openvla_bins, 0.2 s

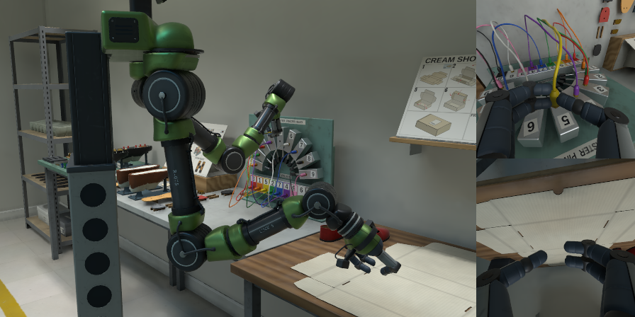R 332 267 1037, 46 74 49, -62 -13 78, 23, tips 0 -20 130, 12 20 130, -12 20 130. L 137 -101 1866, -1 86 51, -48 -46 75, 4, tips 0 9 125, 12 -12 131, -12 -11 131. Base. Camera 564, -1 -99 -17

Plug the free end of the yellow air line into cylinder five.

128 128 128 128 128 128 46 128 128 128 128 128 128 128 128 128 132 142 141 123 120 127 0 128 128 128 128 128 128 128 128 128 128 128 128
